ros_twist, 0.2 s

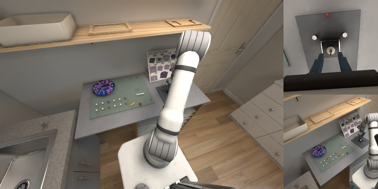R 462 -350 77, 1 0 -100, -9 -100 0, 38. Base. Head -21 50. Camera -4 122 705, 60 -23 -76, -36 -93 0

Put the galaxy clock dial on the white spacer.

twist: {linear: {x: 0.055, y: 0.091, z: 0.060}, angular: {x: -0.02, y: -0.18, z: -0.26}}
gripper: {position: 0.049}
cmd_vel: {linear: {x: 0.000, y: 0.000}, angular: {z: 0.00}}
head: {pan: 0.00, tilt: 0.00}
